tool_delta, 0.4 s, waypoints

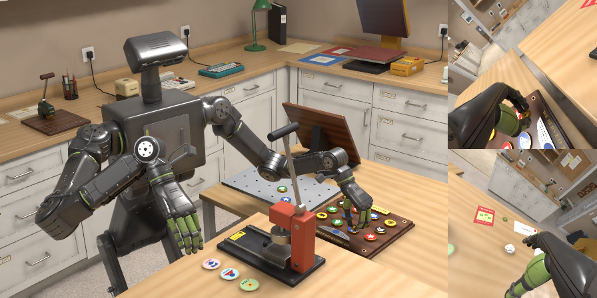R -122 708 1106, 0 100 0, 59 0 -80, 96, tips 15 -12 123, 21 106 124, 4 106 125, -13 107 122, -28 104 102. L 387 937 1493, -2 100 1, -69 -2 73, 14, tips 15 -29 124, 24 -59 125, 6 -58 125, -10 -43 56, -22 -41 51. Base. Camera 1822, -2 40 92, 100 4 0

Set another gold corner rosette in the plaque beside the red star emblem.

R500500500500500500500t500500500 L520449508501500501486t500487497i499506498m499507497r500501500l501501500
